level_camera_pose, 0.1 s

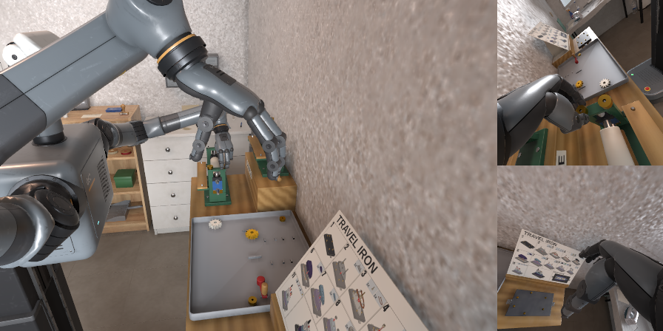R -18 185 405, 0 100 0, 98 0 -21, 96, tips 17 -13 122, 29 106 123, 6 107 125, -18 107 121. L -108 580 1193, 0 100 -1, -35 1 94, 14, tips 18 -31 123, 25 -63 124, 6 -62 123, -14 -43 56. Base. Camera 775, 0 44 90, 100 -1 0
R496546351500600500598500479096t500500500i500500500m500500500r500500500 L473645548500600499465501594014t500500500i500500500m500500500r500500500 B500500500

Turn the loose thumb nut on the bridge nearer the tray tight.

L473645548499600499477500597001t500495499i500502499m500502499r500501501
